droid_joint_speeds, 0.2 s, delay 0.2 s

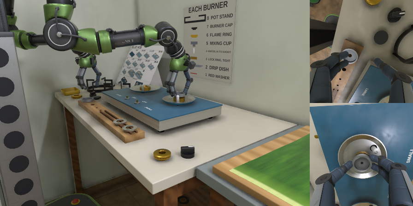R joints 32 -9 105 18 -59 152, 422 -398 919, 0 0 -100, -99 13 0, 38, tips 0 -28 145, 12 27 146, -12 28 146. L joints -53 -26 117 -36 -72 -113, 277 59 916, 0 -1 -100, 99 13 0, 60, tips 0 39 146, 12 -38 147, -12 -38 146. Torso joints 782. Base. Camera -264 -991 1131, 65 71 -27, 73 -69 -3

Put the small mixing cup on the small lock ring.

[0.00, -0.01, 0.11, -0.02, -0.10, 0.03, 0.64, 0.000, -0.010, 0.001, 0.000, 0.017, 0.000, 0.000, 0.017, 0.000, -0.42, 0.04, -0.19, -0.10, -0.11, 0.40, 0.52, 0.000, 0.000, 0.000, 0.000, 0.000, 0.000, 0.000, 0.000, 0.000, 0.000, 0.000, 0.000, 0.00]
